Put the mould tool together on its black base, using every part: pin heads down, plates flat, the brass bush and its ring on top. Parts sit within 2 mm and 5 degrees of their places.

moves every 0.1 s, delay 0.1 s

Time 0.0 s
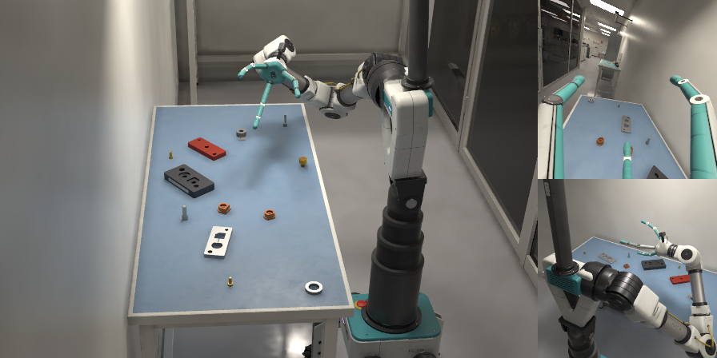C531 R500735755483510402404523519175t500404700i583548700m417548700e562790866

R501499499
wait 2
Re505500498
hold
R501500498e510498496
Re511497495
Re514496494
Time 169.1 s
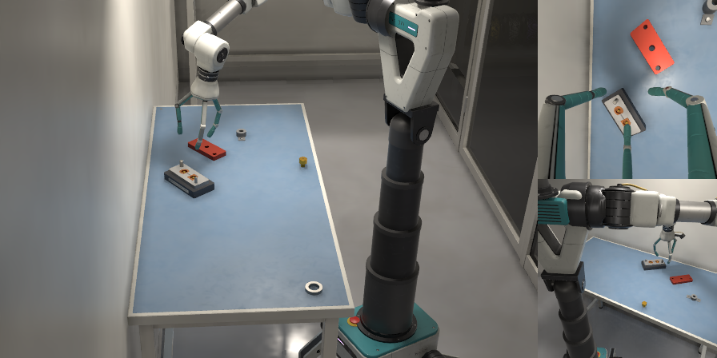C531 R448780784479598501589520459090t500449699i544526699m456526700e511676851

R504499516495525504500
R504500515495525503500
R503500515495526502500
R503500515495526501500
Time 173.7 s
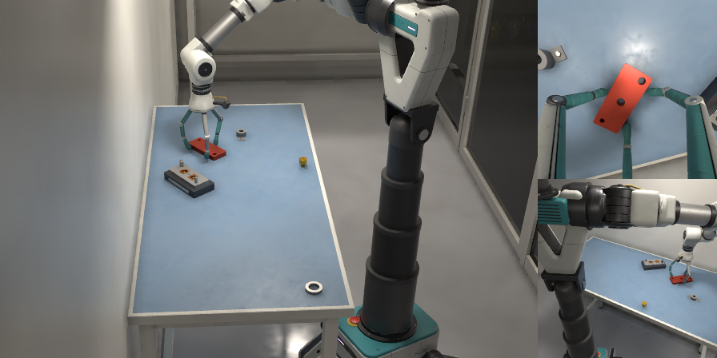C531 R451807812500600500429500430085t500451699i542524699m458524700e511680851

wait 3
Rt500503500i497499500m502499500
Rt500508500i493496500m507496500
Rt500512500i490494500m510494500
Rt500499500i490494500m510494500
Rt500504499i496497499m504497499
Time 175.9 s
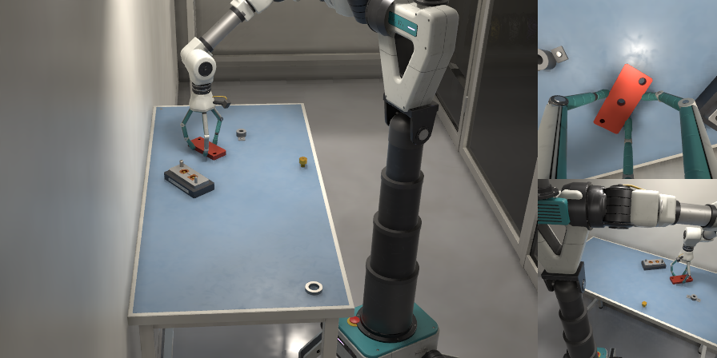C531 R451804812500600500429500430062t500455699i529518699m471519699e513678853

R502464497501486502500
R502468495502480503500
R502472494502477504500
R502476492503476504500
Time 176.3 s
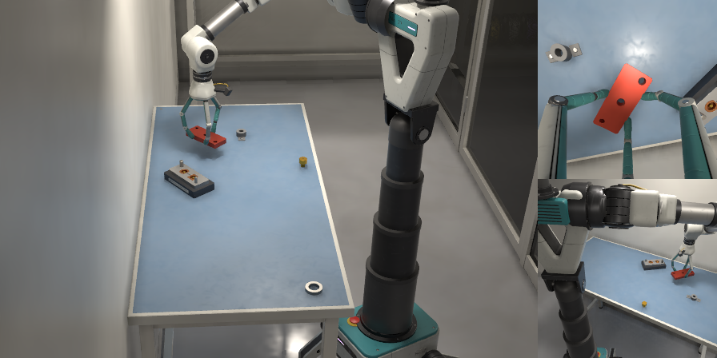C531 R451794811497600501441499419063t500455699i529518699m471518699e517675856

R502478491503476504500
R502480489503476504500
R501482488503476504500
R501483488504476504500
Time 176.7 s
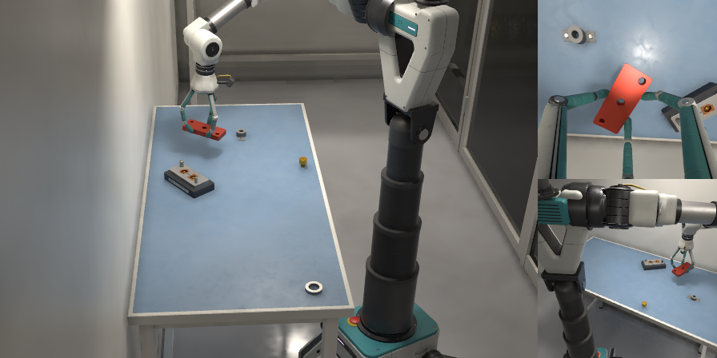C531 R450787809491600502466499406063t500455699i529518699m471518699e519673857

R501485487504476504500
R502486486504476504500
R501487486504476504500
R501488485505476504500
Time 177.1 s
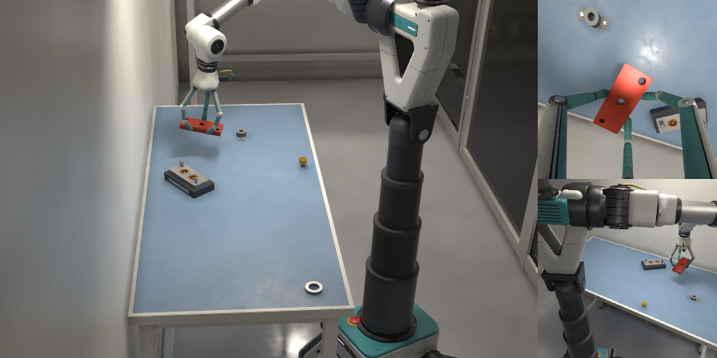C531 R450782804485599503497503400063t500455699i529518699m471518698e519672858

R501489485505475504500
R501490484505475503500
R501491484505476503500
R501492485505476503500
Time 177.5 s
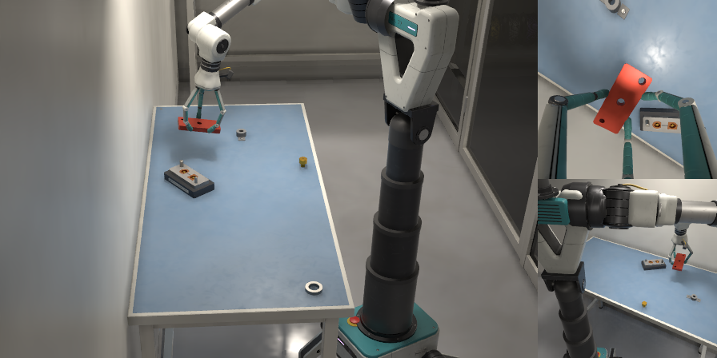C531 R449780800481598504522508403063t500455699i529518699m471518698e519672857

R501493484506476503500
R501493485506476503500
R501494484506476503500
R500494484506476503500
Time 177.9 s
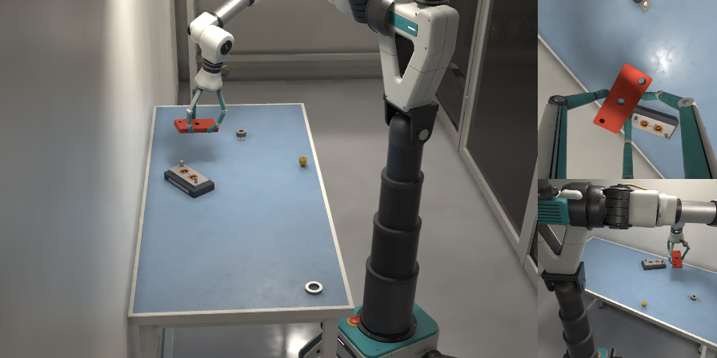C531 R449778794476597504551516415063t500455699i529518699m471518698e517673856

R501495484505476501500
R500496484505476500500
R500497484505476498500
R499497484505476498500
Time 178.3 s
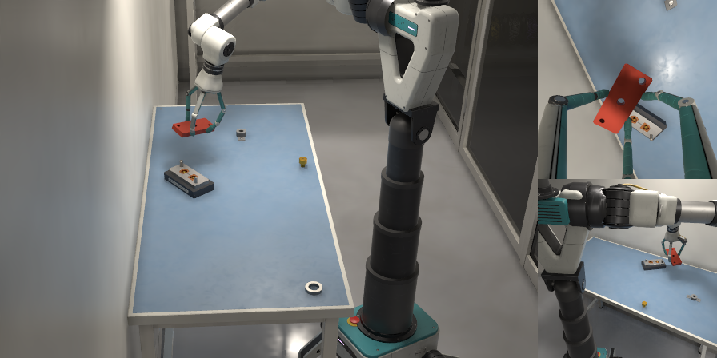C531 R448777790474597503570520431063t500455699i529518699m471518698e515674855

R499497483505476497500
R499498484505476497500
R499498484505476496500
R499499484505476496500e487501490
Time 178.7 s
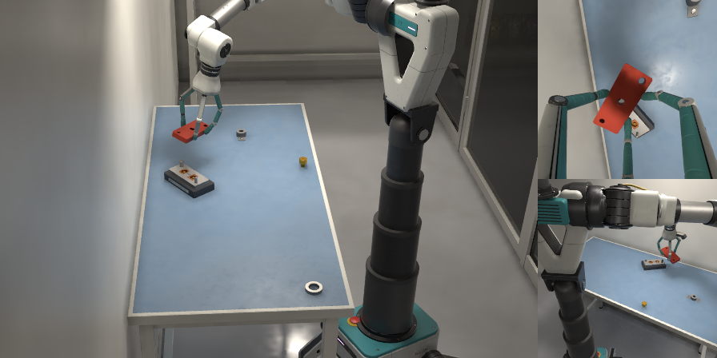C531 R448777784478597502587521455063t500455699i529518699m471518698e511676851

R499500484504476496500
R499500483504476496500
R499501484503476496500
R499502483503475496500
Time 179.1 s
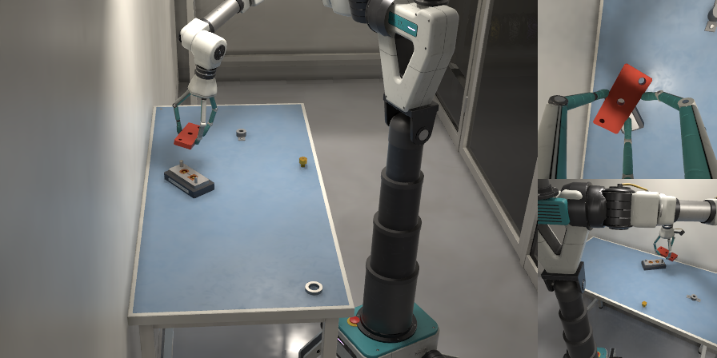C531 R447778779482598501597517482063t500455699i529518699m471518698e507677847

R499503484503476496500m504484498
R499504484503476496500
R499505484503476496500
R499506484502475496500
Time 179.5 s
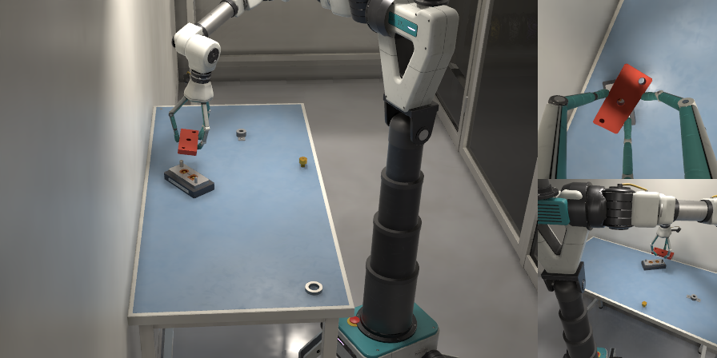C531 R446780774488599500599512510063t500455699i529518699m471518699e502679843

R499507484502475495500
R499509485502476495500
R499511486502476496500
R500513488502476496500
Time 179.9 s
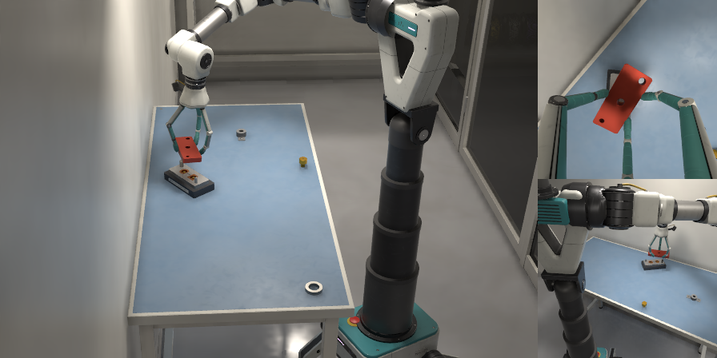C531 R446783769494600500592506538063t500455699i528518699m471518699e498681837

R500515490501476496500
R500517492501477496500
R500515494500482497500
R501509497500489499500
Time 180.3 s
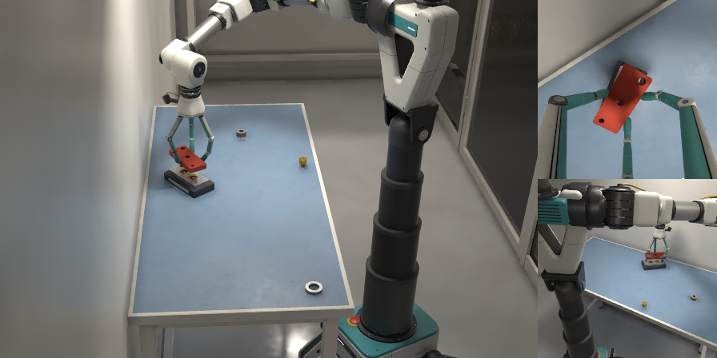C531 R446789766499600500578501562063t500455699i528518699m471517699e495684832

hold
hold
R502497500500500500500
hold
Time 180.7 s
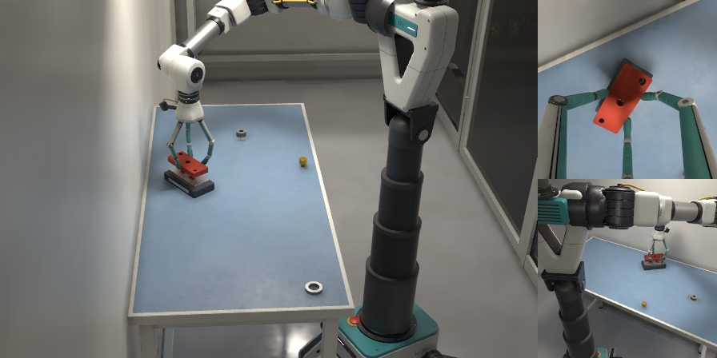C531 R446791765500600500574500567063t500455699i528518699m471517699e495685832

hold
hold
R502498499
R502499500500499500500
R502501500
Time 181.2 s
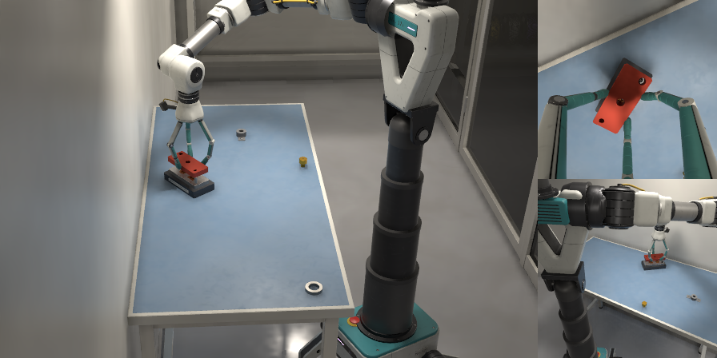C531 R446792765500600500574500567063t500455699i528518699m471517699e494685832

R502503500
R502503499
R502502499
R502501499
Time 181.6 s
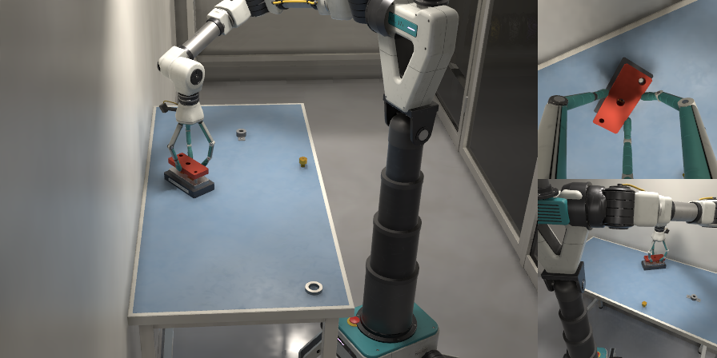C531 R446793765500600500574500568063t500455699i528518699m471517699e494686832

R502501500
R502501500
R501502500
R501503499
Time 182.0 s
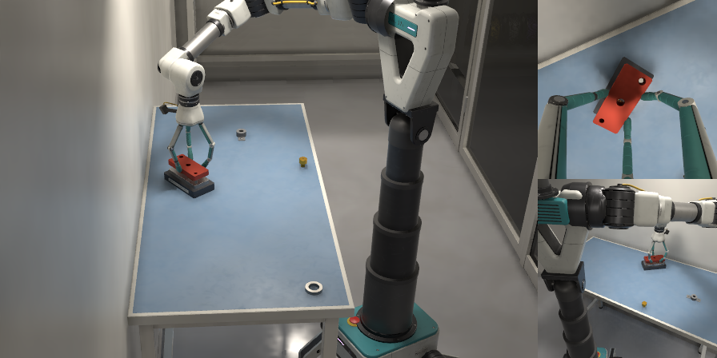C531 R446794765500600500574500568063t500455699i528518699m471517699e494686831

R502504499
R502504499
R502504500
R501504500
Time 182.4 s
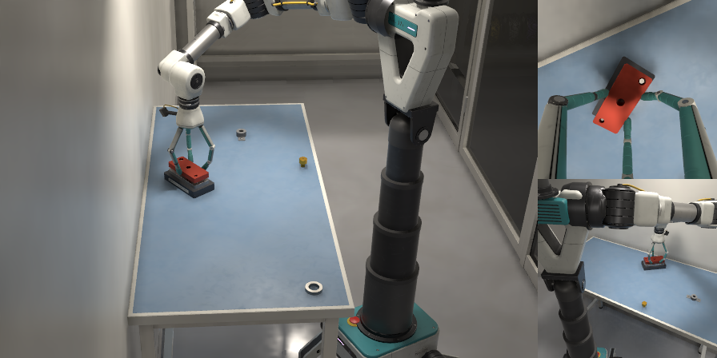C531 R446797765500600500574500568063t500455699i528518699m471517699e494687831

R501504500
hold
hold
hold
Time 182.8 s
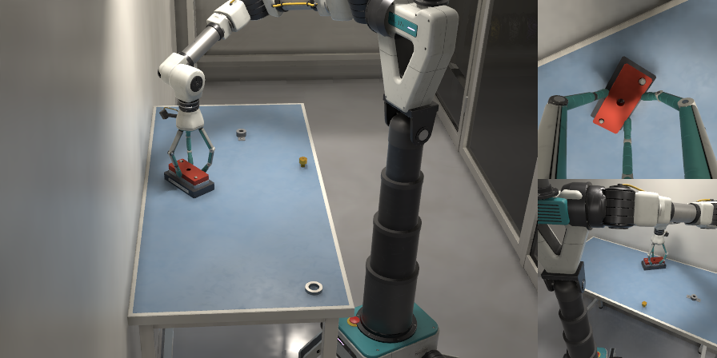C531 R446798765500600500574500568063t500455699i528518699m471517699e494688830

hold
R502499499t500512499i497492499m503492499
R502498499t500501500i500500501m500500501
Rt500499500i501500500m499500500
Rt500499500i502500500m498500500
Rt500498500m497500500
Rt500498500i503501500m497501500
Rt500494500i511505500m489505500
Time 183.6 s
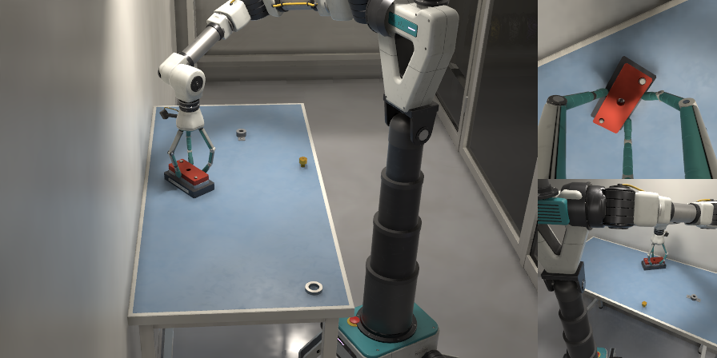C531 R446798765500600500574500568069t500451699i531520699m468519699e494688830

Rt500496500i513505500m489505500
Rt500499500i508503500m493503500
Rt500503500
Rt500505500
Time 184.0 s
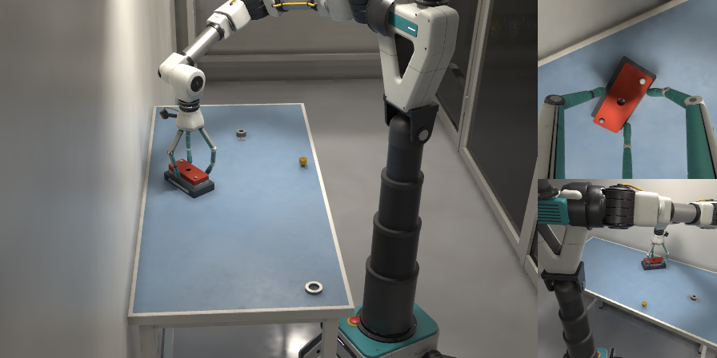C531 R446798765500600500574500568086t500448699i542524699m458524699e494688830

R501497500
R501492500
R502482500
R506472501500500504500
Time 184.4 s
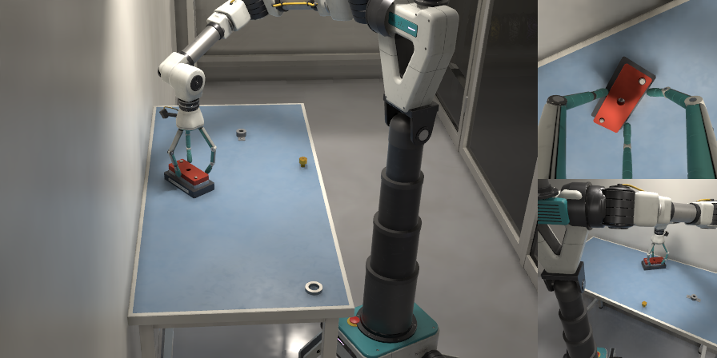C531 R446796765500600500574500568084t500452699i542524699m458524699e494687831

R512463504500500511500
R518460507499500517500
R522460509499500521500
R524462509499500522500
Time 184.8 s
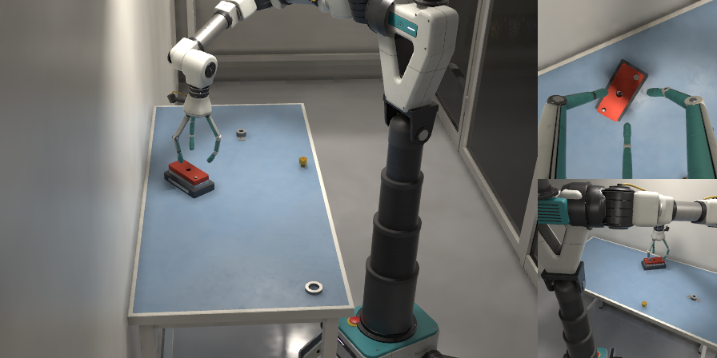C531 R449784768484599499573512568083t500452699i542524699m458524699e501681841

R525464509500500522500
R524468509500500521500
R523475509500500518500
R518483507500500513500
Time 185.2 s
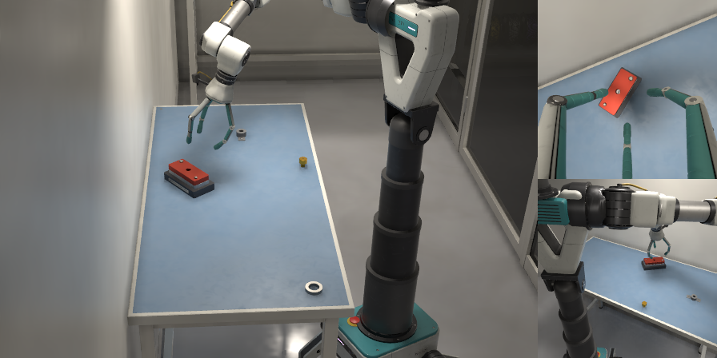C531 R455773771460592499567530568083t500452699i542524699m458524699e510676851

R512491504500500507500
R505496501500500503500
R502499500
hold
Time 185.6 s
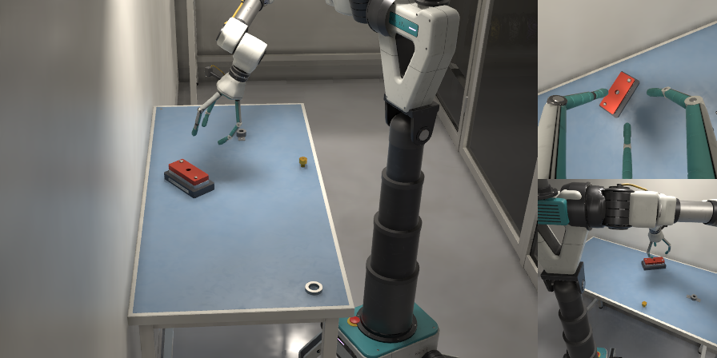C531 R457771772454589499565535567083t500452699i542524699m458524699e513675853

R502499500
hold
hold
B500504501
B500514505
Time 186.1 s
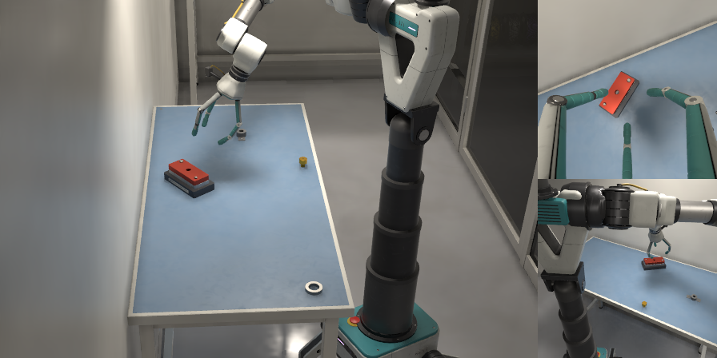C531 R457771772455589498565534567083t500452699i542524699m458524699e513675853

B500529510
B499544514
B499555517
B499560519
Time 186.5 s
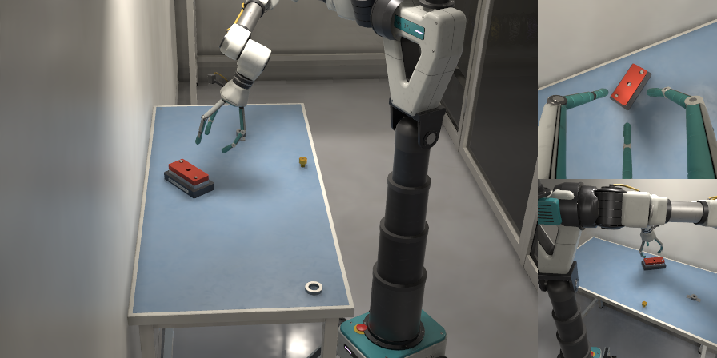C531 R464771753455589496563535570083t500452699i542524699m458524699e516675834

B499559519
B499552517
B499542514
B499528510
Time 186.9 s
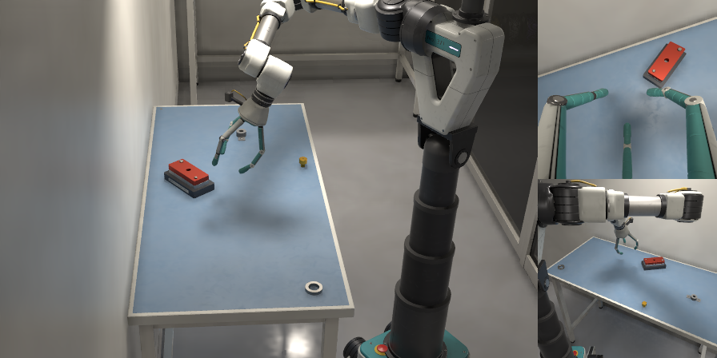C531 R476770723454589495559534573083t500452699i542524699m458524699e523675811

B499513505
hold
hold
hold
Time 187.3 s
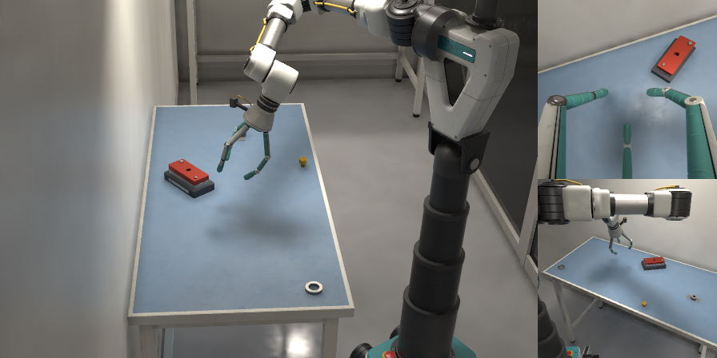C531 R477771722455589494559534573083t500452699i542524699m458524699e525674809

hold
hold
hold
hold
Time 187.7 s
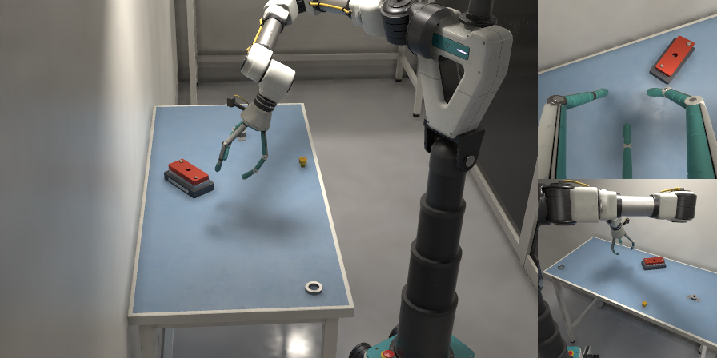C531 R477771722455589494559534573083t500452699i542524699m458524699e525675808

hold
hold
hold
R505499509t500504500i496498500m504498500 B500500500
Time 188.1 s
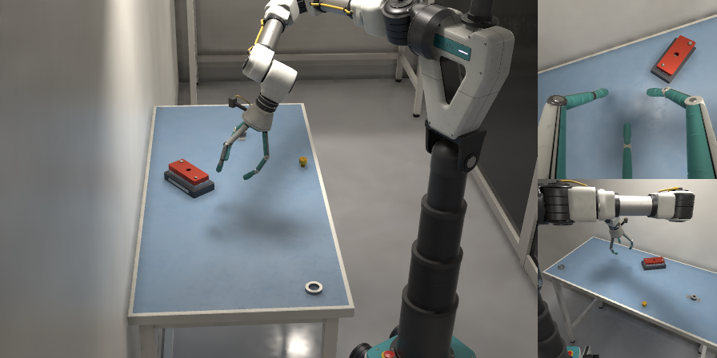C531 R477771721455589494558534573083t500452699i542524699m458524699e525675807

R510500519t500510500i491495500m509495500
R517503533501500500500t500512500i490494500m510494500
R522506543502500500500t500512500i490494500m510494500
R526510551504501499500t500511500i490494500m510494500
